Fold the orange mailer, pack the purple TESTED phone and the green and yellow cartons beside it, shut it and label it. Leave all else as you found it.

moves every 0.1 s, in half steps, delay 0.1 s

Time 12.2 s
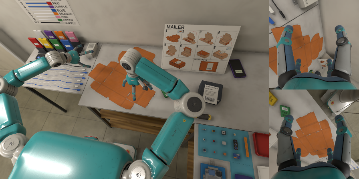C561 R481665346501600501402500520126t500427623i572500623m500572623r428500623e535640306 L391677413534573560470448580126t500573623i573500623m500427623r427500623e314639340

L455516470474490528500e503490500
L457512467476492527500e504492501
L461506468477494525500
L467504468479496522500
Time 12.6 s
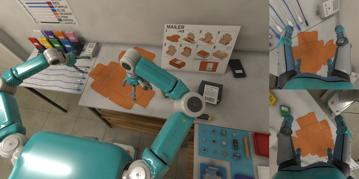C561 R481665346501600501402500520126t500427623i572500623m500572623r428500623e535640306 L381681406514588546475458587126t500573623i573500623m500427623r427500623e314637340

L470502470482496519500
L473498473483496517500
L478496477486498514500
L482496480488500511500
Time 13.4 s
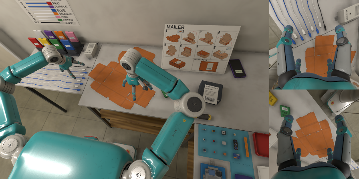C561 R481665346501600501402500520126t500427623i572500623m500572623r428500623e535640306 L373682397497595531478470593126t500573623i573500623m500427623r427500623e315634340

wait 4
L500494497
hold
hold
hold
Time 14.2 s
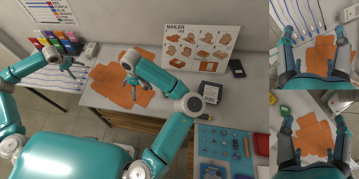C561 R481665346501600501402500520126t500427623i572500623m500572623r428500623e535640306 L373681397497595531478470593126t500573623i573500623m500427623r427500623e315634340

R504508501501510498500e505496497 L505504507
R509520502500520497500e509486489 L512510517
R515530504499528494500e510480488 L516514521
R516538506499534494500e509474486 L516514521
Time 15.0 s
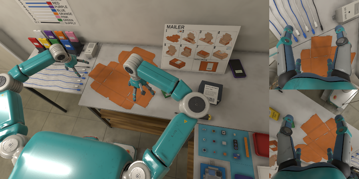C561 R486677348507600499416506554126t500427623i572500623m500572623r428500623e538636303 L379688406497595530478470593126t500573623i573500623m500427623r427500623e325639345

R516540506499536494500 L523522535500500500500
R515540507499536494500 L523522535
R516540508501536493500 L525524536
R516538508501536493500 L525524533
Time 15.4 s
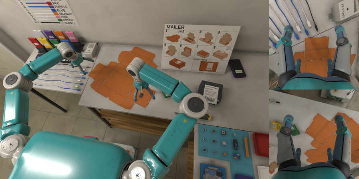C561 R490687350511599496435510575126t500427623i572500623m500572623r428500623e538640304 L385694415497595530479470593126t500573623i573500623m500427623r427500623e335643349

R516540506499536494500 L520518527
R516540506499536494500 L516512521
R515538507501536493500 L513510519
R515538507501536493500 L512510517
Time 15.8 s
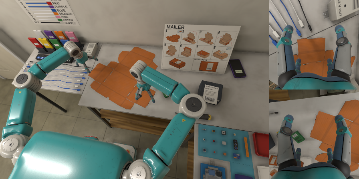C561 R493696352514599493458512590126t500427623i572500623m500572623r428500623e537644305 L389698421497595530479470593126t500573623i573500623m500427623r427500623e343646350

R513532506501530496500 L510508513
R512524505501522496500 L508506509
R507516501500514497500e500504500 L506504508
R503508500501510498500e500500500 L505502507
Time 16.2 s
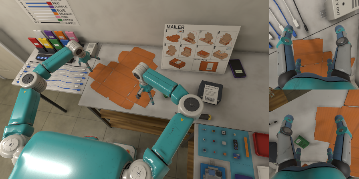C561 R496703354516598490478514597126t500427623i572500623m500572623r428500623e537647305 L391701424497595530479470593126t500573623i573500623m500427623r427500623e348648351

R503502500
hold
hold
L500498500
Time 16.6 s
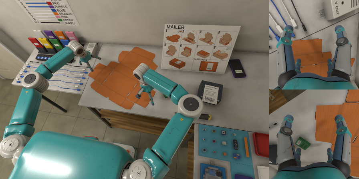C561 R497704354516598490481513597126t500427623i572500623m500572623r428500623e537647305 L391701425497595530479470593126t500573623i573500623m500427623r427500623e349648351

hold
hold
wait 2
R500494497
hold
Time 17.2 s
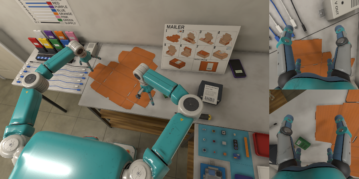C561 R497704354516598490481513597126t500427623i572500623m500572623r428500623e537647305 L391701425497595530479470593126t500573623i573500623m500427623r427500623e349648351

hold
hold
R497508495 L500512497
R496522492500502500500 L501530496
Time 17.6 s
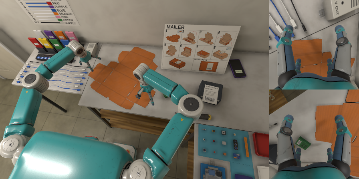C561 R497705353516598490481513597126t500427623i572500623m500572623r428500623e537647305 L391702425497595530479470593126t500573623i573500623m500427623r427500623e349649351

R496536492 L501546496500502500500
R497542495 L500552497
R498534496 L500544497
R498522499 L500528497
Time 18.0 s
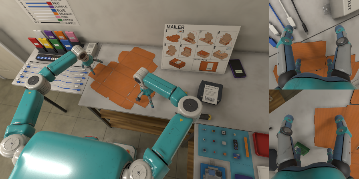C561 R496713353516598490482513597126t500427623i572500623m500572623r428500623e537652305 L391713424497595530480470593126t500573623i573500623m500427623r427500623e349655351

R500514497 L500516497
R500508497 L500510497
L500510497
hold
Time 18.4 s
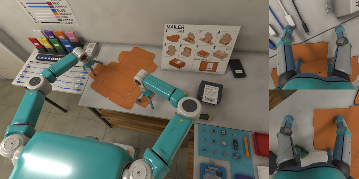C561 R496716352516598490482513598126t500427623i572500623m500572623r428500623e537653305 L392715424498596530480471593126t500573623i573500623m500428623r427500623e349656351

R500498500 L500510500
hold
Lm500499500
hold
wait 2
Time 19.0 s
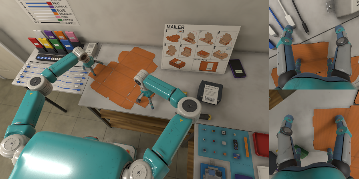C561 R496716352516598490482513598126t500427623i573500623m500572623r428500623e537653305 L392715424498596529480471594126t500573623i573500623m500428624r427500623e350656351

R500500500
Rm500501500
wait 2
R500506500 L500514497m500498499
R500512500m500501499 L500520497
R504514498 L502520494
R508512496496498499500 L503520490502498501500
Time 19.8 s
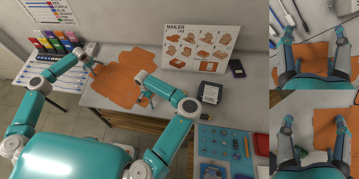C561 R496716352515599491482511598126t500427623i573500623m500573623r428500623e538654305 L392715424498596529480472594126t500573623i573500623m500430624r427500623e350656351

R514512493497496497500 L504522480498494506500
R519510490497494497500 L504524473491492511500m500493497
R523508485495492496500 L504526467488494511500m500488496
R522508482497488495500i495500502m500496502 L498526465487494513500m500481494
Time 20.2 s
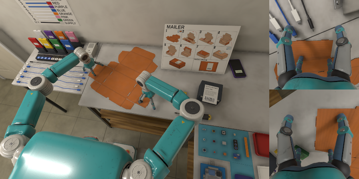C561 R499716351514599492477511597126t500427623i577500621m500578621r428500623e540654303 L392716419493598521477478595118t500573623i573500623m500441626r427500623e352656351

R521506481497486495500i494500503m500494503 L495524465487494513500m500478493e511502499
R518506481495486496500i492500503m500494503 L494524464489494514500m500477492
R512508482497486497500i491500504m500493503 L491522451491492511500m500481492
R510508482497486497500i491500504m500492504 L487516437494488508500m500488494
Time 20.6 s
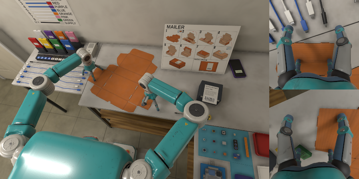C561 R503716348516599493468511594126t500427623i576500622m500576621r428500623e544652299 L390718411485598510473487595126t500573623i573500623m500422622r427500623e352655351

R507508482497486497500i491500504m500492504 L486510429499486504500m500493495
R507508482497486495500m500492503 L482508428500486503500m500498497
R504508483497484495500i491500503m500491503 L480508427499488504500m500502500r505500502
R501510483497484495500 L480506427499488504500m500504501e450492492
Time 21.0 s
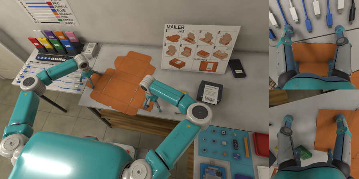C561 R504716346516599495459511590126t500427623i574500623m500574623r428500623e546652297 L387719396484598508463486592126t500573623i573500623m500417618r423500621e338654349

R501510483495484496500i491500503 L479506425497488503500m500505502r507500503e451490491
R501510483495484496500m500493502e500498500 L477506427497488503500m500506503r508500504
R500510482497484495500 L479506428496488505500m500503502r508500504
R498510483497484495500 L480506427496486505500m500504502r509500504
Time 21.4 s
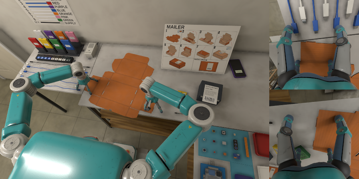C561 R503716343517599497450511586126t500427623i571500624m500571623r428500623e547651296 L383719381484598507454486588126t500573623i573500623m500423621r424500622e328652347

R497512485498486496500 L480506427496486505500m500504502r509500503
R497512485498486496500i495500502m500495502 L479506428496488505500m500504502r509500503
R499512486497488495500i496500502m500496502 L480506427496488505500m500503502
R499512486498490493500i497500501m500498501 L481508425496488505500r510500504
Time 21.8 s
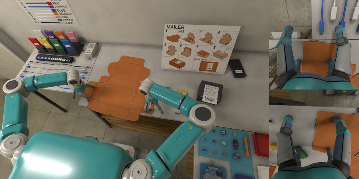C561 R502716341516599498442511581126t500427623i569500624m500570624r428500623e547651295 L379718367483598505445487583126t500573623i573500623m500427623r425500622e320651344

R499512489499492494500i499500501 L484510438496490505500
Rm500498501 L488510451496492505500r510500504
Ri501500500 L491510464
R502512494499498494500i502500499m500499501 L493508474496498505500m500499500r513500505
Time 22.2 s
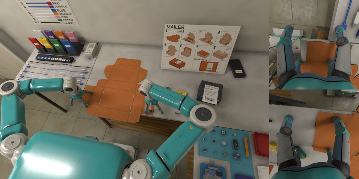C561 R502716341516599498440511579126t500427623i568500625m500570624r428500623e548650295 L377719357484599504440487579126t500573623i573500623m500430624r423500621e316652342

Ri503500499 Lr515500505
Ri504500498m500500501 L496506492m500497499r516500505
Ri504500498m500501500 Lm500496499r517500506
Ri505500498 Lm500496498r518500506
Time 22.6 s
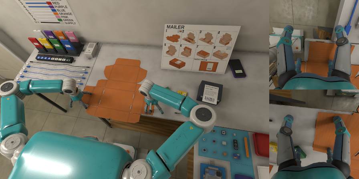C561 R502716341516599499439511579126t500427623i570500624m500571624r428500623e548650294 L377719355484599504439487578126t500573623i573500623m500430625r423500621e316652342

Rm500500499 L497504495m500495498r519500506
Ri505500499 L497492495r520500506
Ri504500499m500500499 L497480495
L498472496m500495497r514500504
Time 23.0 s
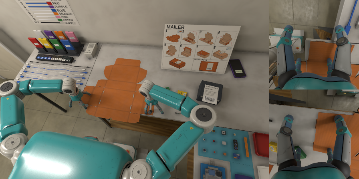C561 R502716341516599499439511579126t500427623i572500624m500572623r428500623e548651294 L377717355483598503439487578126t500573623i573500623m500427623r437500626e316651342

L500470503m500499499r497500500
Ri502500499m500501500 L501482514499504502500m500501500r488500497
L501492530499506502500m500502501r487500496
L504496542500508500500r491500497
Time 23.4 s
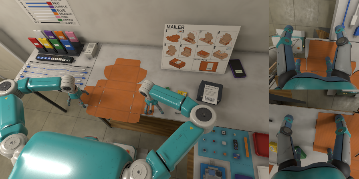C561 R502716341517599499439511579126t500427623i573500623m500572623r428500623e548651294 L377713358481598502441487580126t500573623i573500623m500426623r432500625e317649342

L505498551502510501500
Ri502500499 L505506553502512501500
L503514549500510500500
Ri501500499 L500522528500506500500
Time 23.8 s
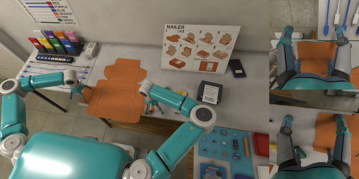C561 R503716341517599499439511579126t500427623i574500623m500572623r428500623e548650294 L378715369481598504448487584126t500573623i573500623m500427623r428500623e320650344

L501526508e507508504
L502524501
L500518500
hold
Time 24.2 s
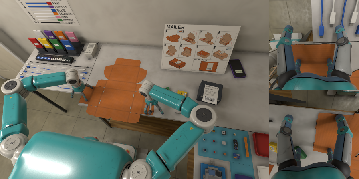C561 R503716340517599499440511579126t500427623i574500622m500573623r428500623e548651294 L378718371483598504449487585126t500573623i573500623m500426623r428500623e320651344

Lr499500500
Ri500500501 Lm500502501
hold
R498510499497500495500i499500500 Lr498500499
